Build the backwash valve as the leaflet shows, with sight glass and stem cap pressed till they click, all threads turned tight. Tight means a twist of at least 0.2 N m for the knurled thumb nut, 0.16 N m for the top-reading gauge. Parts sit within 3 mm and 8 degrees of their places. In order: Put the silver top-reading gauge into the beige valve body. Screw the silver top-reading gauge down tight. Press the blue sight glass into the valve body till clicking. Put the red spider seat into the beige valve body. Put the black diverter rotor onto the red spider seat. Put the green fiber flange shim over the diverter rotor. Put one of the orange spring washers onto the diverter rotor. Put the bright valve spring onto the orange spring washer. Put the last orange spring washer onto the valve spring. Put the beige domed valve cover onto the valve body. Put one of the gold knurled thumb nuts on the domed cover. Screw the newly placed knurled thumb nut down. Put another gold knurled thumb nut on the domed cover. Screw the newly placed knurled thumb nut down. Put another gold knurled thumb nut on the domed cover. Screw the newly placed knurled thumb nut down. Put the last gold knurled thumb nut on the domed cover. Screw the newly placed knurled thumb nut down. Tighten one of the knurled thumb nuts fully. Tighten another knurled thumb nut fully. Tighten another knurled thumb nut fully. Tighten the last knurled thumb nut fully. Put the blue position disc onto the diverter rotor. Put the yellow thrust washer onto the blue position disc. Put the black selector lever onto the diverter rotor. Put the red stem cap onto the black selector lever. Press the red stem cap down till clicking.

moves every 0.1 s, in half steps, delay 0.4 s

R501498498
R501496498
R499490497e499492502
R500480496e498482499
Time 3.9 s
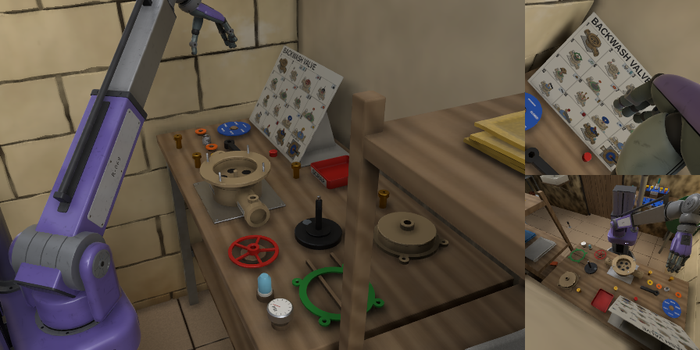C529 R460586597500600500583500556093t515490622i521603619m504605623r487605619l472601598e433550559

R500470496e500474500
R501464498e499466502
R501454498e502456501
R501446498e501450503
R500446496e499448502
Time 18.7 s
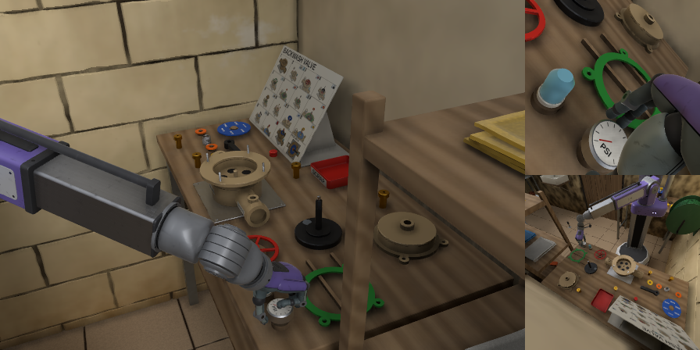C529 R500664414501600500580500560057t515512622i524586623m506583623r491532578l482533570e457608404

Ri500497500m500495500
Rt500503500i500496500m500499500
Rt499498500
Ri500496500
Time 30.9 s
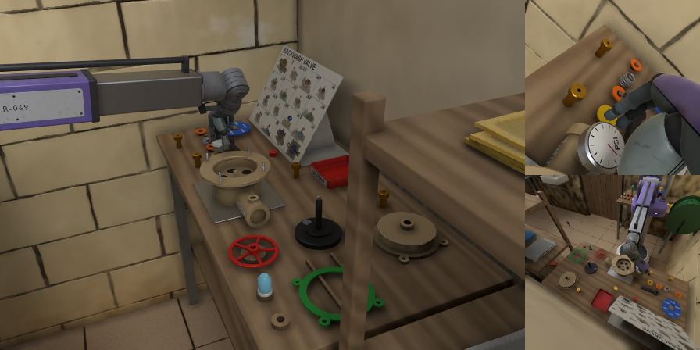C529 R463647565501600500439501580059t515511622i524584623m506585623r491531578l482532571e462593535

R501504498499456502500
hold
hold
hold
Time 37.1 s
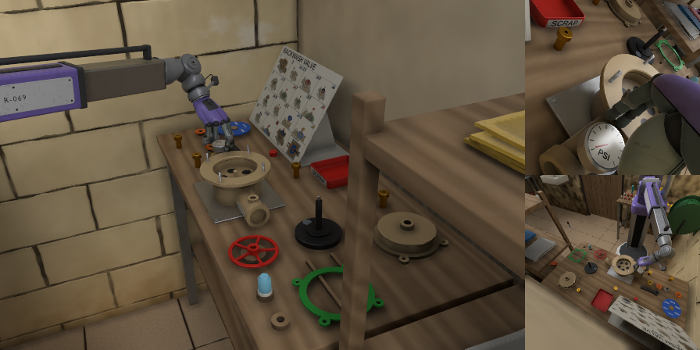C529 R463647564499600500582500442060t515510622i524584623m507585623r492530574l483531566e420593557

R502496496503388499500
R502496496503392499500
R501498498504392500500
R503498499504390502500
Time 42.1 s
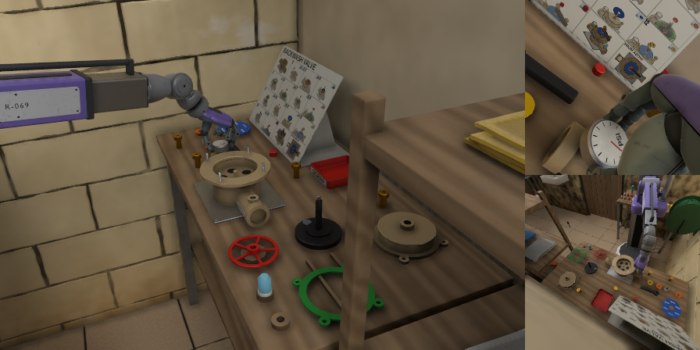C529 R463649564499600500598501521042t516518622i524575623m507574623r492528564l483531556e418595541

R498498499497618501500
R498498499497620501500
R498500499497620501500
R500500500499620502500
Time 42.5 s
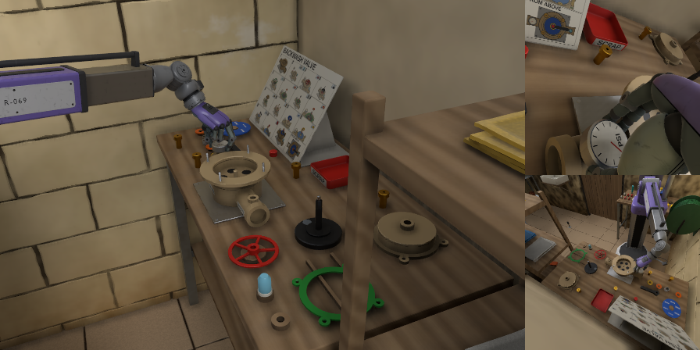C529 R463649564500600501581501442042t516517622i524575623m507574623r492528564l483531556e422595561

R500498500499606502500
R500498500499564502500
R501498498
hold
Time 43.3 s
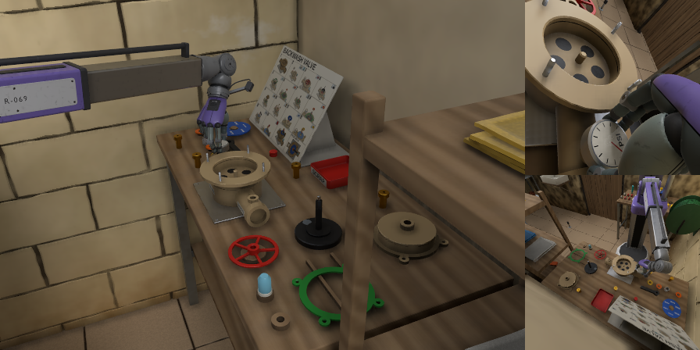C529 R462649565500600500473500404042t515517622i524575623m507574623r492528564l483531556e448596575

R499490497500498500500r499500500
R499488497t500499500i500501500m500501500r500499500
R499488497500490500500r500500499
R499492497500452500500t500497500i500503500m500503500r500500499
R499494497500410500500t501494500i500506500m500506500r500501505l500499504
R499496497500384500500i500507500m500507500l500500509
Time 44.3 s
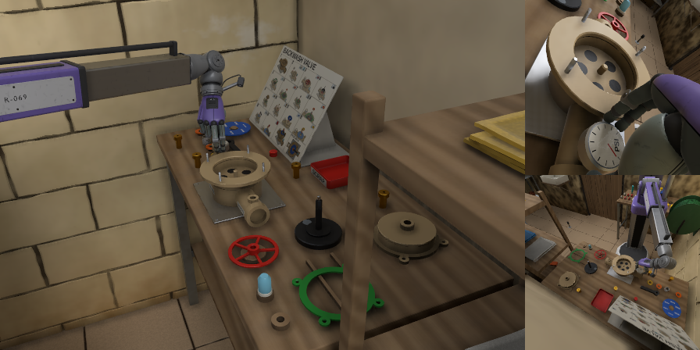C529 R463648565499600500525500403057t515510622i524582623m506582623r492529568l483530560e435594572

R501498498501376498500l500502504
R499496497503374499500r500501502l500501502
R499498497503376499500l500501502
R500498496503382499500
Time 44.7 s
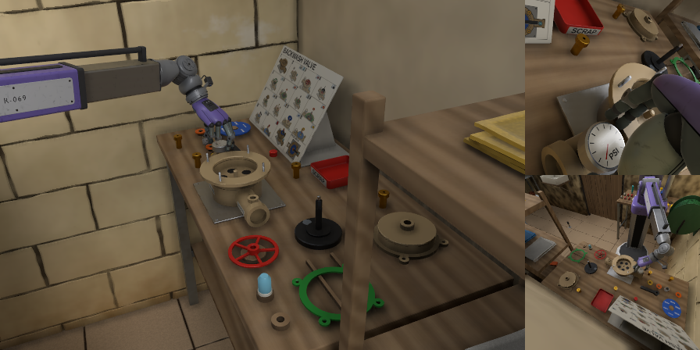C529 R463648565499600499590501457059t515510622i524584623m506584623r491531576l482531567e420593555

R502496496504388500500l500500502
R503496499504390500500
R503496499504388500500
R501498498504384500500
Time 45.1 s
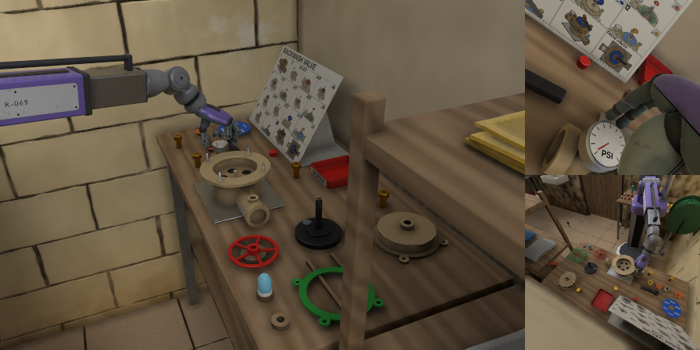C529 R463648565499600498591502541058t515511622i523584623m506584623r491532578l482532570e420593535

R501496498504380502500
R500496500502376501500
R500496500501374503500
R500496500501374503500
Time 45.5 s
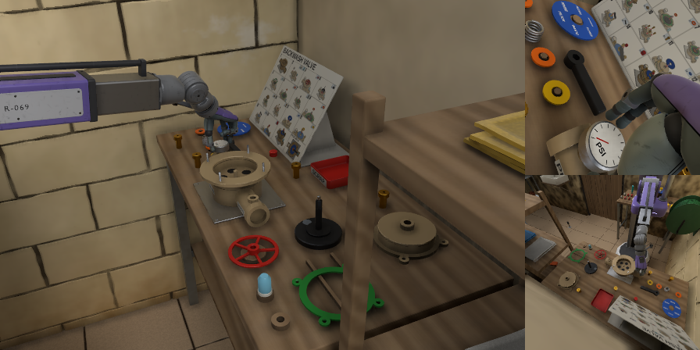C529 R463648565500600498537501593058t515511622i523584623m506584623r491532578l482532571e435593525

R500496500501374503500
R498502499501374503500
R499510497498374504500
R499510497498402504500
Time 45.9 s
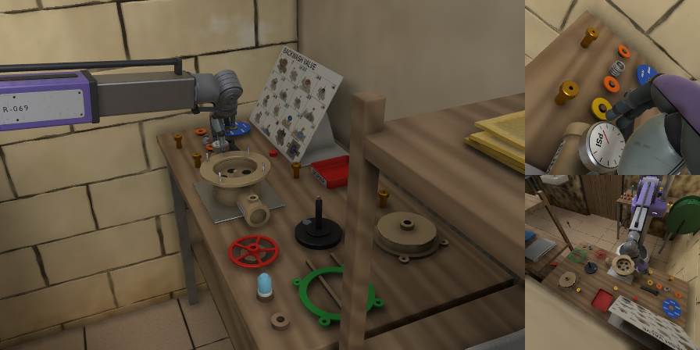C529 R463648565501600499452501588058t515511622i523584623m506584623r491532578l482532571e457593530

R498504499498448504500
hold
hold
R501498498
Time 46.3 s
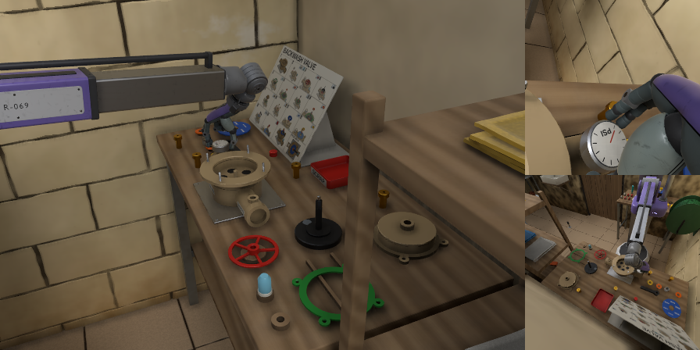C529 R463649565501600500403501525058t515511622i523584623m506584623r491532578l482532571e469595548

R501498498500500500500t500502500i500497500m500498500
Rt500505500i500494500m500495500
Ri500494500m500495500
Ri500495500m500494500
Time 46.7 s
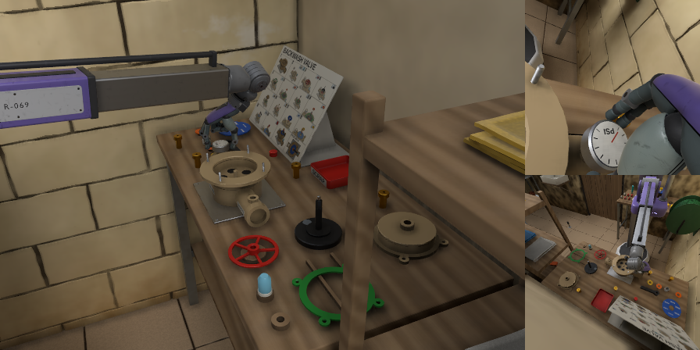C529 R463649565500600500402500519058t515511622i523584623m506584623r491532578l482532571e470596550

Ri500495500m500494500
Rt500501500i500495500m500494500
Rt500502500i500501500m500494500
Rt501510498i500495499m500494498r500499498l501500499
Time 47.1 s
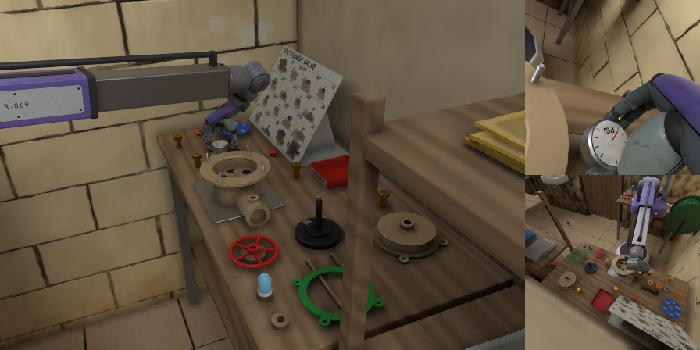C529 R463649565500600500402500519048t515515622i523578623m506579623r491532578l482532571e470596550

Rt502523494i499488498m500489496r500499496l501499497
Rt503532490i498482497m499483494l502499496
R499498497500508500500r500499496l502499496
R499498497500546500500t503532490i498481497m499481494r500499496l502500496
R499498497501588498500r500499496l502500496
R501498498501612498500t503532489r500499496l501499496
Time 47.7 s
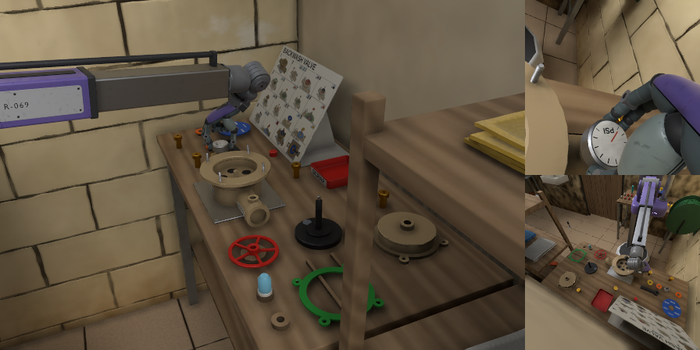C529 R463650565500600500402500519043t515518622i524576623m507575623r492531576l482531569e470596550

R501498498501618498500r500499496l501499496
R502500496503620499500
R501500498503620499500r500499496l500500498
R501500498501620498500
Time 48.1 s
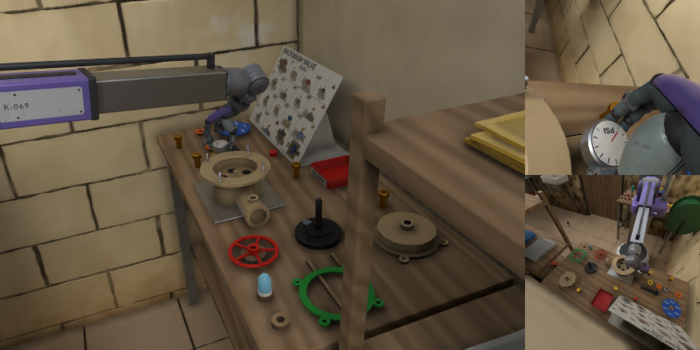C529 R463650565500600499417501555042t515518622i523575623m506574623r492530572l484531563e465595538

R499500497501618498500r500499496l500501498
R500500496501618498500
R500500496501618498500
R499500497499614497500r500500497l500501499
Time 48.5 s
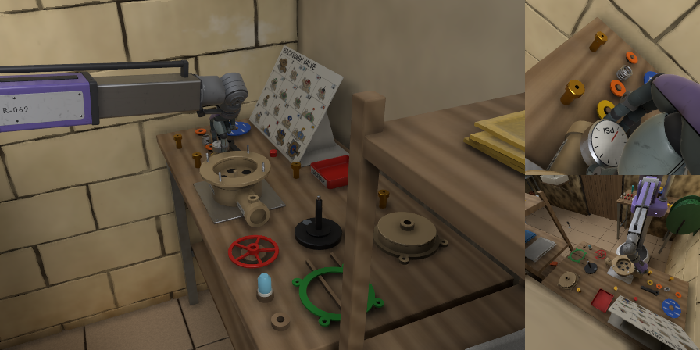C529 R463650565499600499485501599042t515518622i523575623m506574623r492529569l484530560e447595525

R499500497499610497500
R499500497499610497500
R499500497499612497500
R499500497497614497500t502532489r500501498
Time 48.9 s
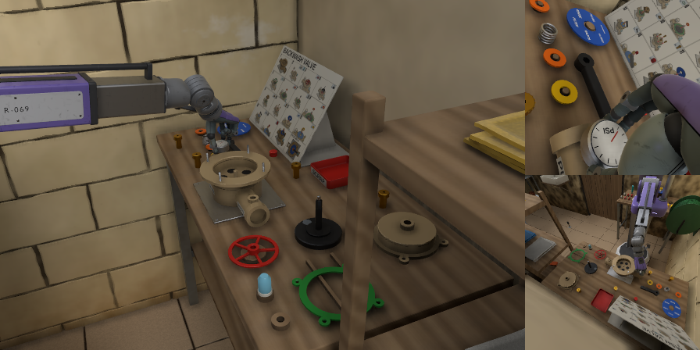C529 R463650565499600500562501578042t515518622i523575623m506574623r492528566l483531558e427595528

R499500497496618498500
R499498497498618499500
R499498497498620499500
R499500497497620501500
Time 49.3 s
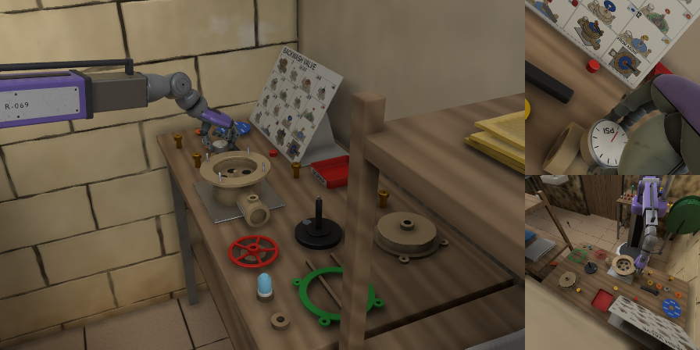C529 R463650564499600501599501512042t515518622i523575623m506574623r492528564l483531556e418595543

R499500497497618501500
R499498497497618501500
R496498498499618502500t508533489
R496498498499588502500
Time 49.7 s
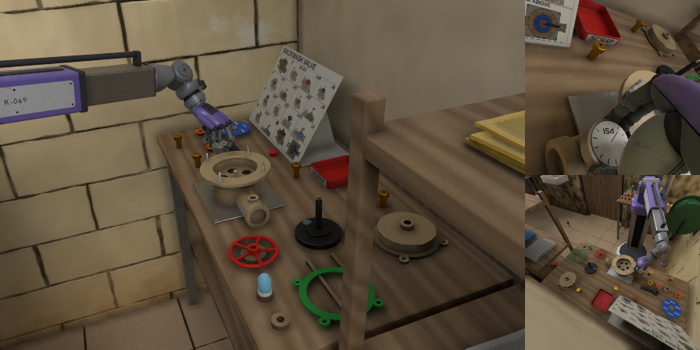C529 R463650564500600501576500435042t514518622i523575623m506574623r492529564l483531556e424595563

R498496499498542504500t517532490
R500496500499514502500t521531490
Rt522531490i497482496
hold
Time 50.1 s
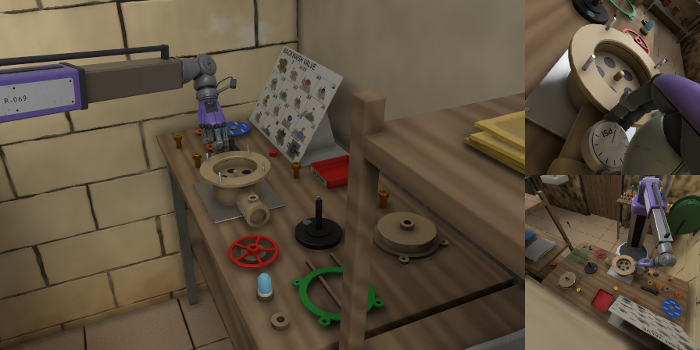C529 R463650564501600501507501400039t503519620i525574623m506574623r492529564l483531556e440596574

Rt516521495i497488498m500489497
Rt503505500i499497500m500498500r500500499
Rt499500500i499500500m500501500r500500501
Rt500499500i500501500m500501500r499500500
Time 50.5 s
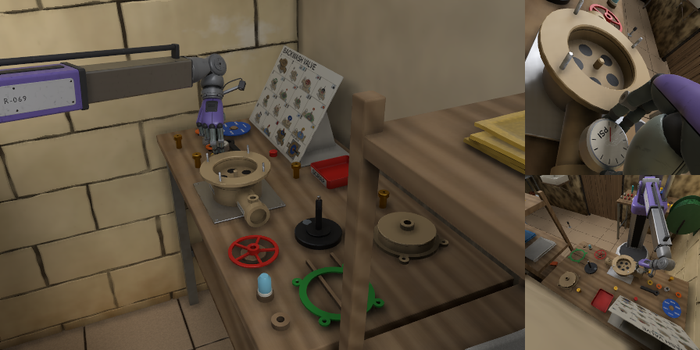C529 R462650564501600500497500400038t504520620i525574623m506572623r492529564l483531556e441596574

Rt501499500r500500499
Ri500501500m500500499r500500499
Rt502497500i500503500m500503500r500500501
Rt506493501i499508500m501507500r500501506l500500506
Rt510491501i499509500m501511500l500500509
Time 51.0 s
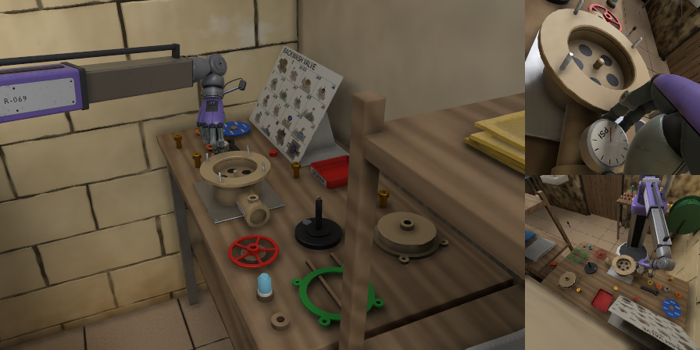C529 R462650564501600500496500400042t502518620i525576623m506575623r492529564l483531556e442596574

Rt509495501i499510500m501507500r499500504l500499508
R500498496i499511500m500502500r499501507l500501505
Rt503501501i500511499r499502507l500502504
Ri500511499r499502505l500502504
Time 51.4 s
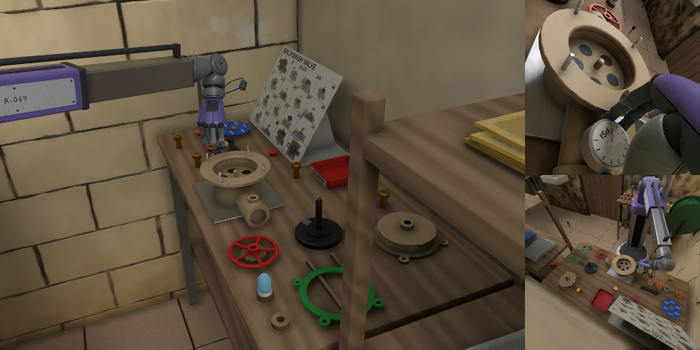C529 R463650565500600500496500400051t506514621i524578623m506580623r492529568l483531559e442596575

Ri501511498r500501503
Ri501512498l500500503
Ri502512498l500500503
Ri502513498l500500501
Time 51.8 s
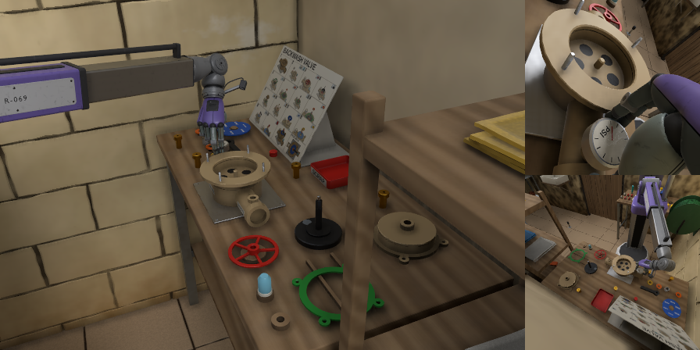C529 R462650565500600500496500400058t514510622i522582624m506584623r492531576l482532567e442596575

Ri503514498l500500501
R501492494i503514497
R501478492i503515497
R504460482500496500500i503515497
R511442452500486500500i503515497
R516436422500476500500i500496500
R523450392500466500500i499489502
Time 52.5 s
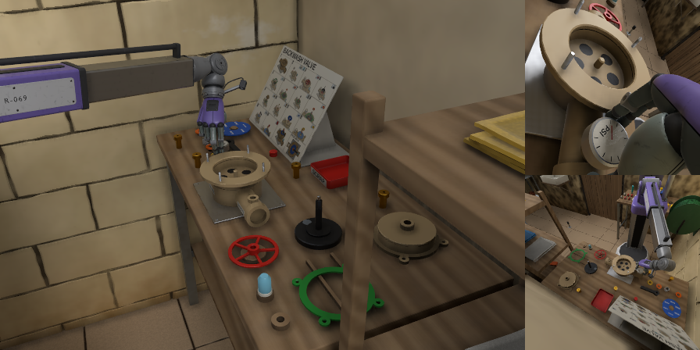C529 R462649565500600500496500400058t514511622i523583624m506584623r492531578l482532570e442594575

R528470376500460500500i498488502
R531486369498460499500i499493501
R531494365498458499500
R529500364498458499500
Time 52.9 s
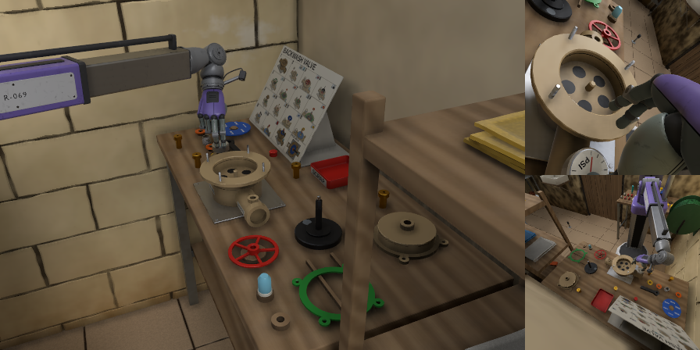C529 R465638554500600500508500400063t514511622i525594621m506584623r492531578l482532570e440585561

R530504362499458497500
R531506365501458498500
R531508365500458500500
R531510365498458499500
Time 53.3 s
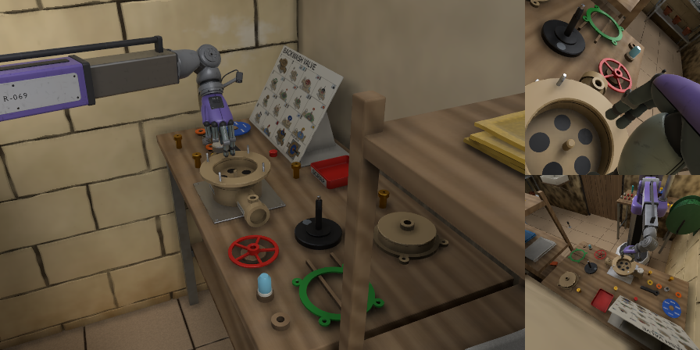C529 R471636528499600500536500407058t514511622i524584623m506584623r492531578l482532570e437583534

R530512366499458497500
R532514367499458497500
R532514367501458498500
R532514367501458498500
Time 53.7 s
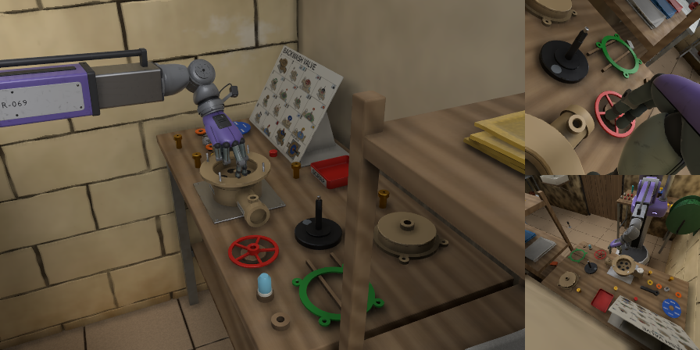C529 R478637501499600500562501421058t514511622i524584623m506584623r492531578l482532570e435585505

R530514366501458498500
R530516366499458497500
R531518369498460499500
R530520377498462499500
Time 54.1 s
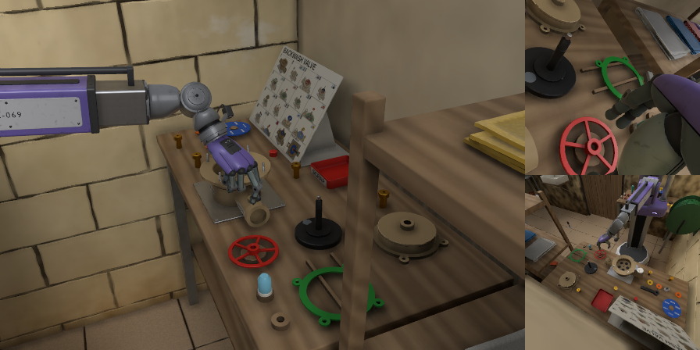C529 R484640474499600500582501443058t514511622i524584623m506584623r492531578l482532570e435587477

R526520391501466498500
R517520420501476498500
R511516452498486499500
R504510482498494499500
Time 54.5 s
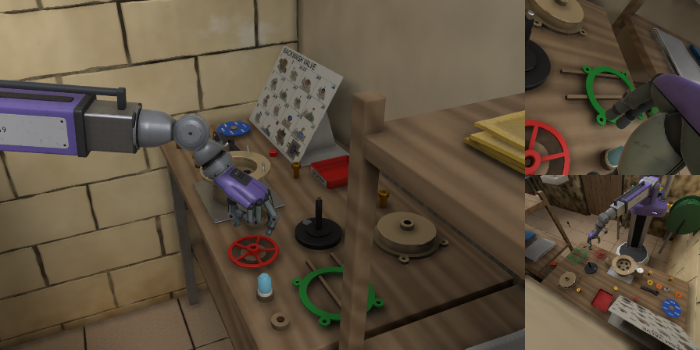C529 R490644447499600500595501469058t514511622i524584623m506584623r492531578l482532570e439590450

hold
hold
hold
hold
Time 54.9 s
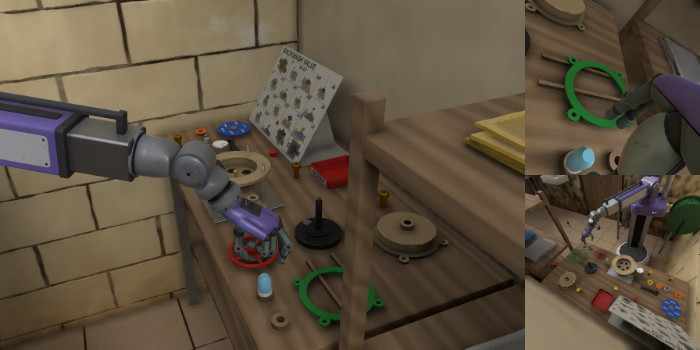C529 R494647433500600500599500484058t514511622i524584623m506584623r492531578l482532570e441593437

hold
R499500502
hold
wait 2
R497510501i500498500m500497500
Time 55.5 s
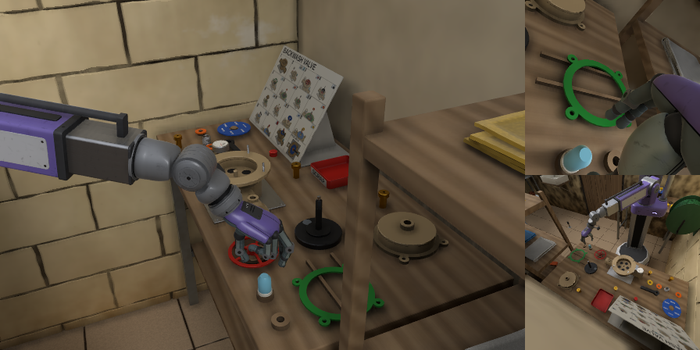C529 R494648433500600500599500484058t514511622i524584623m506584623r492531578l482532570e441593437

R498526499t501504500i500494500m500495500
R498546499t501507500i500495500m500495500
R498558499t500509500i500495500m500495500
R498552499t500502500i500495500m500494500
R498538499i500495500
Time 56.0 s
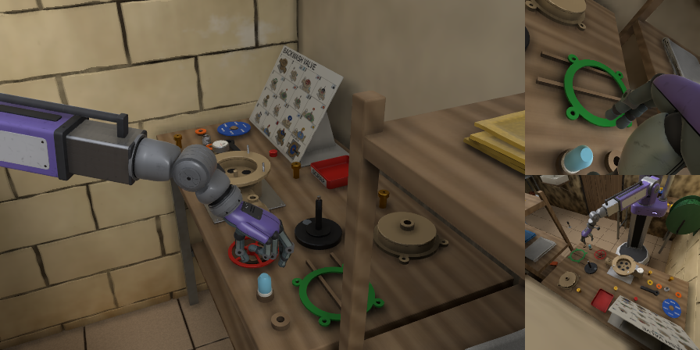C529 R493649433500600500599500484057t514511622i524583623m506583623r492531578l482532570e441595438

R500518500t500499500
R499506502t500501500
Rt500503500
Rt500503499i500498500m500499499
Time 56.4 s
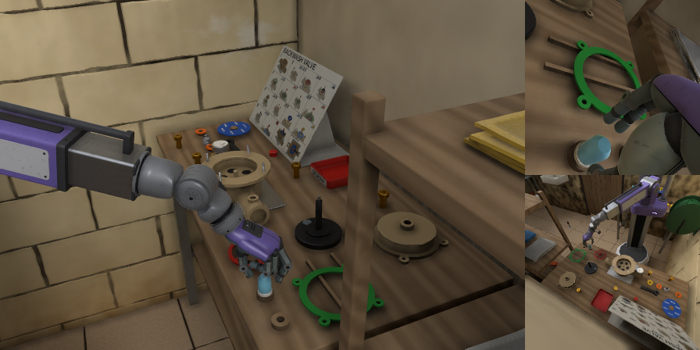C529 R493660433500600500599500484043t515518623i524576623m506576623r492531578l482532570e441604437

Ri500499500m500500499
Rt500504500i500497500m500496500
Rt500505500i500495500
Ri500495500
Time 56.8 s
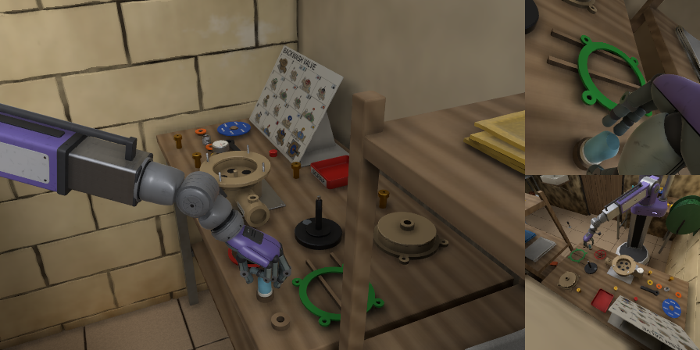C529 R493662433500600500599500484039t515520622i524573623m506573623r492531578l482532570e441605438

Rt500505500i500494500m500495500
Rt500504500i500495500m500495500
Rt500504500i500494500m500495500
Rt500504500i500494499m500495500
Rt500500499i500499500m500495500
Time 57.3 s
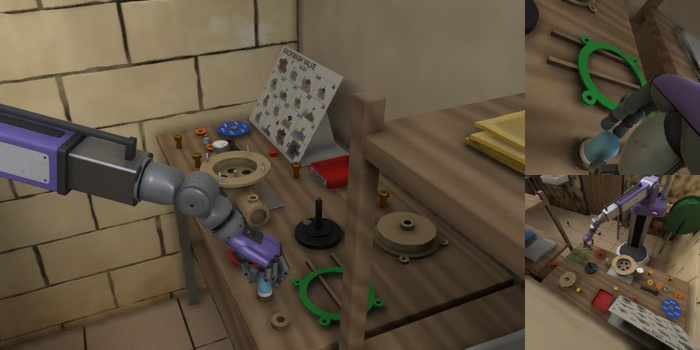C529 R493661433500600500599500484030t515524622i524568623m506570623r492531578l482532570e441605438

Rm500495500
Rt501510497i499496499m500497498r500500499l501500500
Rt502519495i498491498m500494497r500499496l501499497
Rt502519495l502499496
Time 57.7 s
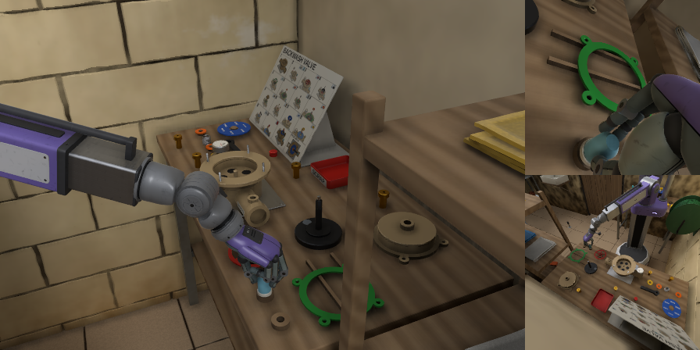C529 R493661433500600500599500484022t515527622i524563623m506564623r492531578l482532570e441605438

R498490499t501517495m500493497r500499496
R498476499t501515495i499490498m500492497r500499496l502499496
R499458513500498500500r500499496l501499496
R496440533r500499496l501499496
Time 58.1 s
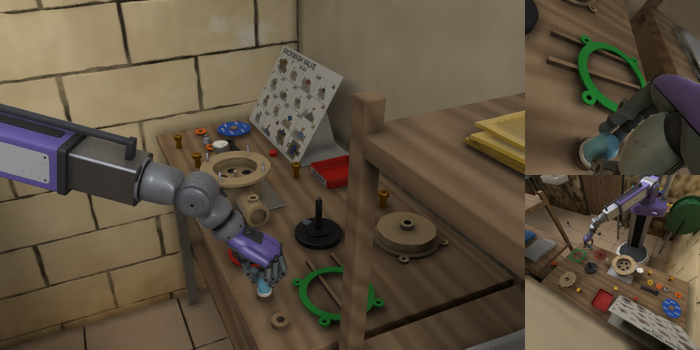C529 R493661433500600500599500484020t515528622i524564623m506563623r492531576l482532568e441605438

R493434563500496500500t502516495i498492498r500499496l501499496
R490444594500492500500t502517495r500499496
R490456614500490500500t503519494i498491498m499491496r500499496l500500498
R487466619500492500500t503521492i499489497m499490495r500499496
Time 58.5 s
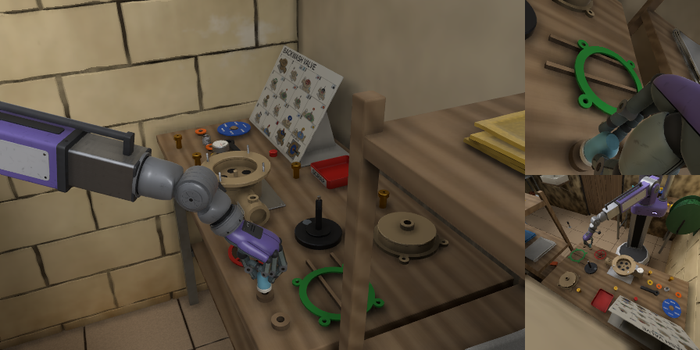C529 R493656435500600500599500485020t515528622i524563623m507563623r492530572l484530563e441598440

R486472621502492501500t503523491m499489495r500500496l500501499
R487476624502490501500t503523492l500501499
R489478625502490501500t503522492i498488497r500500497l500501499
R488480622500492500500r500500497l500501499
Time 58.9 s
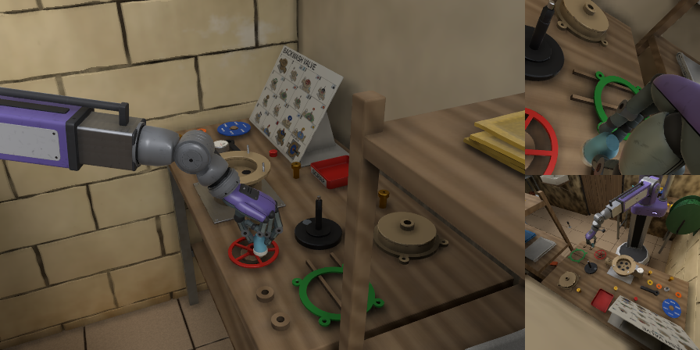C529 R492645454500600499600500490020t515528622i523563623m506563623r492528568l484530559e438590456

R488484618500492500500
R488488609501492498500
R491496586503492499500
R493504558
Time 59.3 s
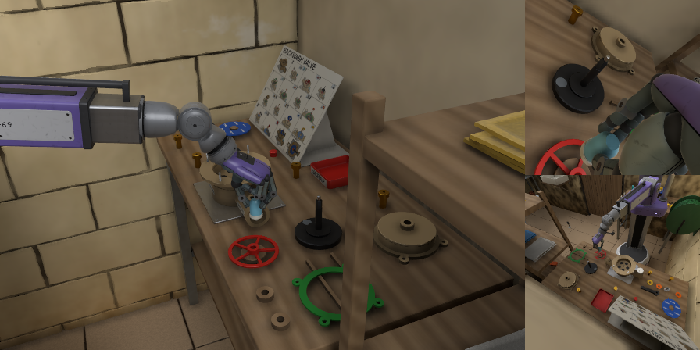C529 R489640479500600499600500496019t515529622i525563623m506563622r492528566l483531557e436587475

R497506531
R499504513502498501500
R499500502
hold
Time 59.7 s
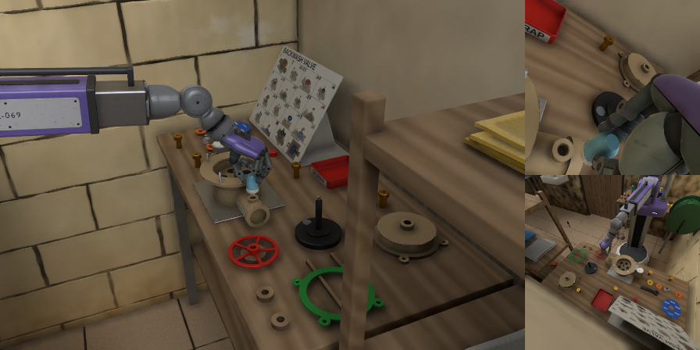C529 R487639500501600499600499501019t515529622i525563623m506563622r492528564l483531557e435586489

hold
hold
hold
R499498497
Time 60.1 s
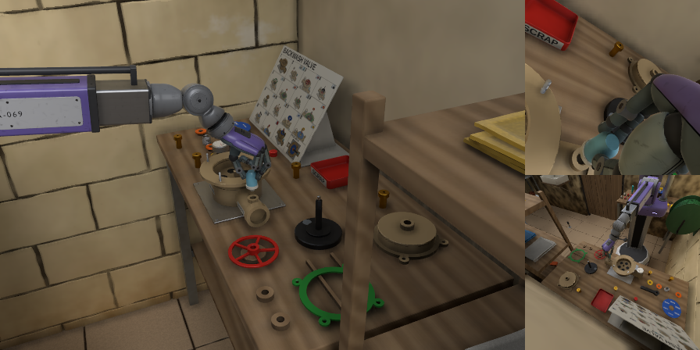C529 R487640502500600500600500502019t515529622i525563623m506563622r492528564l483531557e435587490

R500498496
hold
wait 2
R498510499503500499500
R499520497504500500500
